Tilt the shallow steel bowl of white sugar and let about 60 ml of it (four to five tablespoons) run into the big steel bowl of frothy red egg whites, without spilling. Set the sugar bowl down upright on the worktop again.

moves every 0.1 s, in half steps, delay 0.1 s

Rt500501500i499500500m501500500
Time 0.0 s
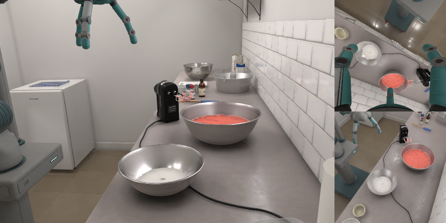C516 R448507474500600500514500599184t500394679i591553679m409553679e349478487

R500504496502502500500t500512500i490494500m510494500
R499510490502504498500
R500522480506510495500t500510499i491495499m509495499
R499534466509516491500t500507499i491495499m509495499
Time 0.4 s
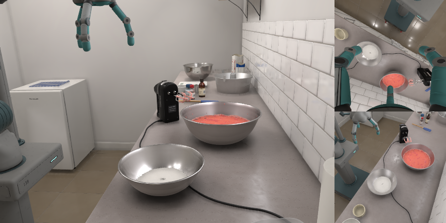C516 R448509473501600501516498599169t500406679i582547679m418547679e349478487

R497550452513524489500t500506500i490494500m510494500
R498564440517530486500t500506500i490494500m510494500
R499574434519534484500t500506500i489494500m511494500
R499576432518536482500t500507500i490494500m510494500
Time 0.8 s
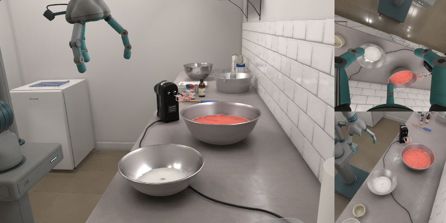C516 R448521462512599512534485593146t500413679i570541679m430541679e342477486

R499580432518536482500t500508500i490494500m510494500
R499582432518536482500t500508500i490494500m510494500
R501582432518538482500t500509500i490494500m510494500
R502584436520538482500t500509500i490494500m510494500
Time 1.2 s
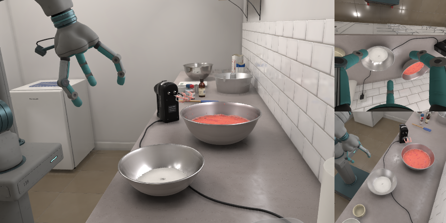C516 R448539447529593521555465576121t500423679i558534679m442534679e337478488

R504586437520538482500t500509500i490494500m510494500
R506588441520540482500t500509500i490494500m510494500
R509588447520540482500t500511500i490494500m510494500
R511588453518538482500t500512500i489494500m510494500
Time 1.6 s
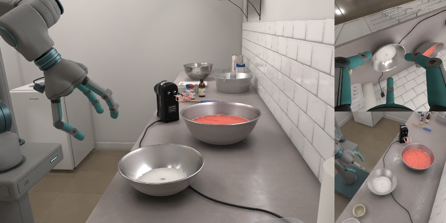C516 R450558434549584525568446550095t500435679i546527679m454527679e339479487

R515580464517534484500t500512500i489494500m511494500
R516566480515530486500t500512500i489494500m511494500
R513548491511522489500t500512500i491495500m510495500
R510530499505512493500t500512500i495497500m505497500
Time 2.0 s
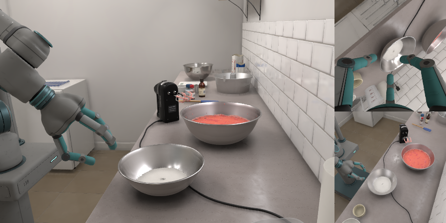C516 R453574427563575521570434525066t500450679i534519679m466520679e343480484

R508514501502506496500t500512500i497498500m503498500
R504506502t500502500
Rt500505498i490494496m510494496
Rt500505500i499500500m501500500
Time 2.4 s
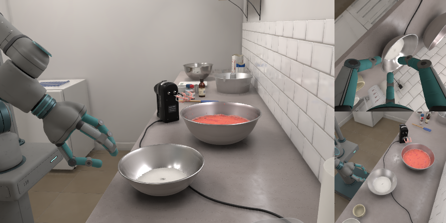C516 R455577426566573520570431521052t500460679i530517679m470517679e344480483

Rt500509498i492495497m508495497
Rt500514495i486492493m514492493
R500500502t500501500i501500500m500499500
R504504504t500496502i508505503m492505503
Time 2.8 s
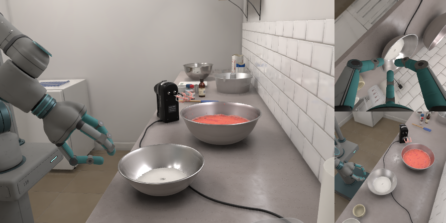C516 R455577426566573520570431521025t500473675i518510674m482510674e344480483

R513512505t500493504
R521526506
R527538509t500504501i498499501m502499501
R533550511t500505500
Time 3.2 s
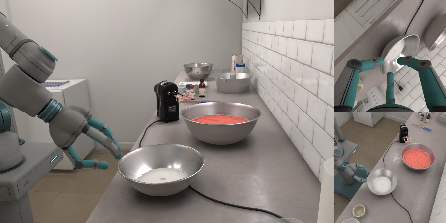C516 R458582428566573520570431521046t500466679i528516678m472516678e346480481

R533558511t500506500
R527556509t500504499i496498499m504498499
R521546506t500509496i489494495m511494495
R510532503t500504498i495497498m505497498
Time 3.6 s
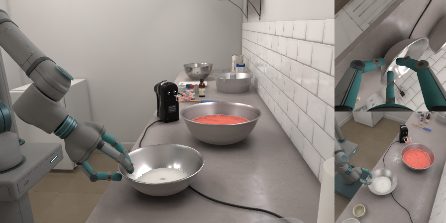C516 R465594430566573520570432521035t500473679i524514678m476514678e354482476

R504518502t500506497i492495496m508495496
Rt500495503i505503503m495503503
hold
hold
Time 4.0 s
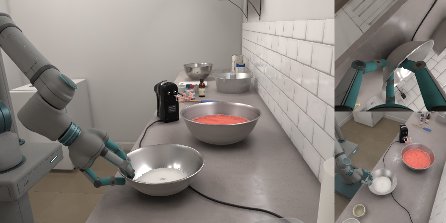C516 R466597430566573520570431521025t500476677i519511677m481511677e357484474

Rt500504500i498499501m502499501
hold
Rt500505500
Rt500504500i496497500m504497500
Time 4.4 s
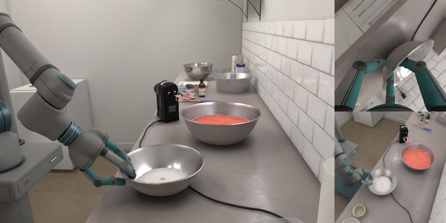C516 R466597430566573520570431521026t500478678i520512679m480512679e357484474

Rt500504500i496498500m504497500
Rt500505500i496497500m504497500
Rt500504500i496497500m505498500
Rt500504500i496497500m505498500
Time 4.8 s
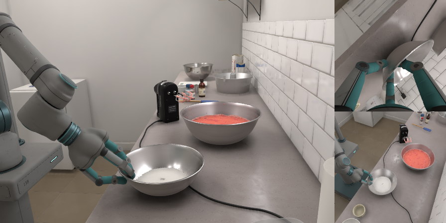C516 R466597430566573520570431521016t500483679i516509679m485509679e357484474

Rt500505500i495497500m505498500
Rt500505500i495497500m505497500
Rt500499500i495497500m505497500
Ri495496499m505496499
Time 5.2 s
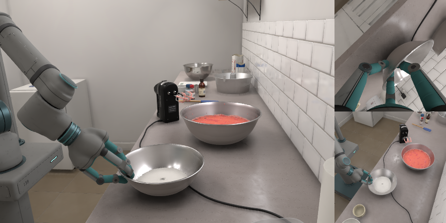C516 R466597430566573520570431521007t500486680i511507680m490507680e357484474

Rt500503499i498498499m502498499
Rt500513494i488492491m512492491
Rt500521489i478487483m521487483
Rt500525484i472483476m527483476
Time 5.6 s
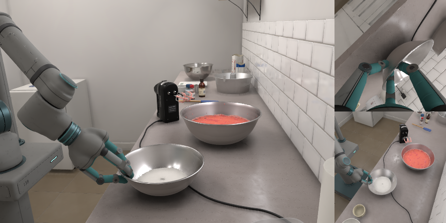C516 R466597430566573519570431521002t500486679i508505679m493505679e357484474

Rt500524485i473484478m526484478
Ri474484478
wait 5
R500496500
hold
hold
R500488500
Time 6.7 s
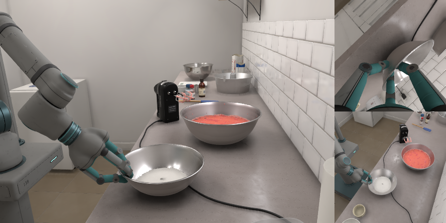C516 R466597430565573519570432521000t500487679i507505678m493505678e357483474

R500478500
R504460504
R509444507502498498500
R519424512502492498500
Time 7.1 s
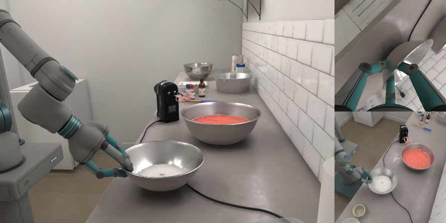C516 R467591431565573520570432521000t500487679i507505678m494505678e355483476

R532416519500484498500
R547414524498476500500
R557420529496468502500
R559428528492466505500
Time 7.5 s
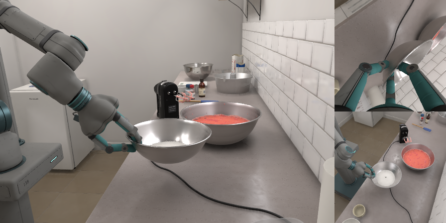C516 R475574436560575527568434532000t500487679i507505678m494505678e354481478

R559436528486468505500
R559442528484470506500
R557446531482470506500
R557452531482472506500
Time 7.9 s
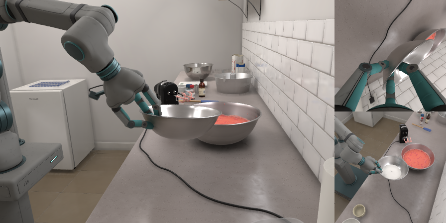C516 R487561442547582532562444555000t500487679i507505678m494505678e364483475

R558454535480472504500
R558456538478472504500
R556458541478474502500
R554460543476476502500
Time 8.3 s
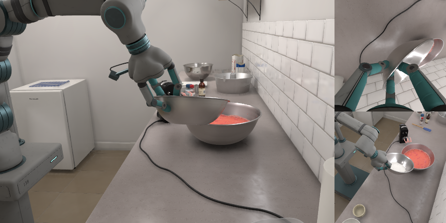C516 R500551450535590526550459576000t500487679i507505678m494505678e377487475

R555462545474476501500
R553464549474476501500
R551466551474478499500
R550466555474480497500
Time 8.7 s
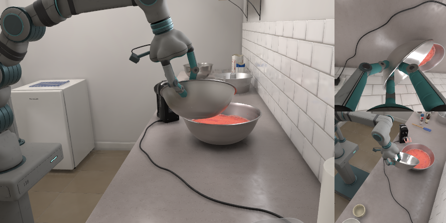C516 R512544459528595512535478591000t500487679i507505678m494505678e389492480

R546468558472482497500
R542472562469484495500
R541476564469484495500
R535476565469486493500
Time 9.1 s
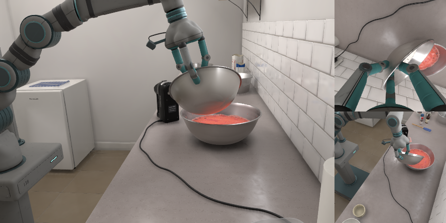C516 R522537472529595493522501598000t500488679i507505678m494505678e398498488

R531480565467488493500
R527480566467492491500
R522490562471494493500
R515490553475496492500
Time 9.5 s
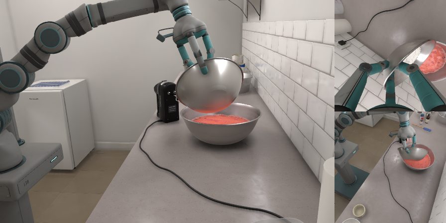C516 R528534486533590471515525596000t500488678i507505678m494505678e402503499

R510492541479498494500
R505494528487498495500
R504496516494500497500
R501496508498500498500
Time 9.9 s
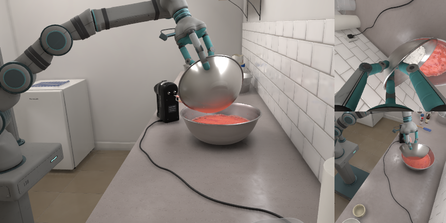C516 R531533493537584460514538591000t500488678i507505678m494505678e403506506

hold
hold
R500498500502500498500
hold
